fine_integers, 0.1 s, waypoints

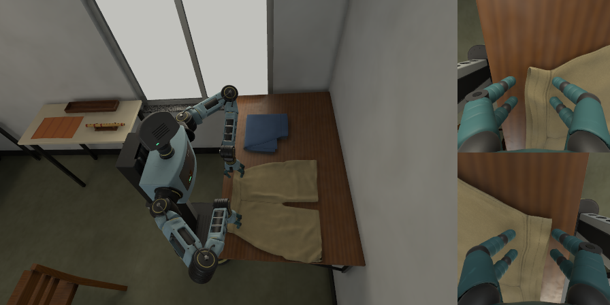R 298 -155 32, 7 0 -100, -100 0 -7, 54, tips 18 -35 131, 19 35 131, -19 35 131, -19 -35 131. L 297 144 32, 7 0 -100, 100 1 7, 55, tips 18 36 132, 19 -35 131, -19 -35 131, -19 35 131. Base. Camera 499 -617 1326, -16 57 -81, 99 9 -13
29751,-15535,3220,-21866,21877,-720,5402,1840,-3513,13078,1857,3509,13125,-1857,3518,13102,-1857,-3529,13118,29685,14371,3193,21783,21972,796,5497,1815,3593,13150,1857,-3524,13122,-1857,-3484,13136,-1857,3507,13136,0,0,0

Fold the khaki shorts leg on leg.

29648,-15563,4096,-21863,21860,-793,5412,1841,-3520,13074,1857,3548,13127,-1857,3557,13105,-1857,-3546,13106,29579,14341,4081,21776,21971,852,5511,1815,3564,13172,1857,-3563,13125,-1857,-3523,13139,-1857,3546,13138,2,-20,-1
